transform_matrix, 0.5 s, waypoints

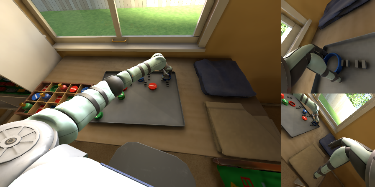R 298 -364 342, -1 0 -100, 92 39 -1, 81, tips 13 -10 103, 18 89 104, 3 90 105. L 678 30 19, 0 0 -100, -84 54 0, 53, tips 12 5 105, 13 -84 105, 5 -37 62. Camera 158 24 548, 51 22 -83, 32 -95 -6
right matrix: -0.385 0.923 -0.007 0.298 0.923 0.385 -0.001 -0.364 0.002 -0.007 -1.000 0.342; gripper: 0.081; thumb: 0.013 -0.010 0.103; index: 0.018 0.089 0.104; middle: 0.003 0.090 0.105
left matrix: -0.536 -0.844 -0.002 0.678 -0.844 0.536 0.000 0.030 0.001 0.002 -1.000 0.019; gripper: 0.053; thumb: 0.012 0.005 0.105; index: 0.013 -0.084 0.105; middle: 0.005 -0.037 0.062

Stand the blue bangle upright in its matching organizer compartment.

right matrix: -0.386 0.923 -0.007 0.298 0.923 0.386 -0.001 -0.365 0.002 -0.007 -1.000 0.341
left matrix: -0.537 -0.844 -0.002 0.678 -0.844 0.537 0.000 0.029 0.001 0.001 -1.000 0.018; gripper: 0.043; thumb: 0.013 -0.002 0.105; index: 0.013 -0.078 0.106
